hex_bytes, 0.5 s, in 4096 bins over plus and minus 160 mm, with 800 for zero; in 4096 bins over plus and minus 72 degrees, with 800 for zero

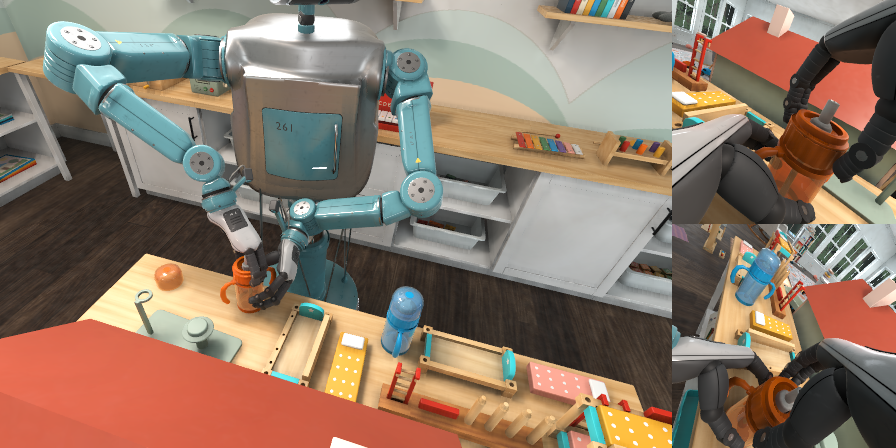R -143 546 519, 0 100 0, 63 0 -78, 60, tips 15 9 124, 21 83 125, 4 84 126. L -143 610 516, -79 41 -46, -50 0 87, 52, tips 16 -11 124, 22 -77 125, 4 -79 125. Base. Camera 1440, 4 63 78, 100 -7 0

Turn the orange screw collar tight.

8008008007FF7FF94F99881B9147DA7F375E7E88027AC7E98008008008008008009B1800800800800800800800800800800800800
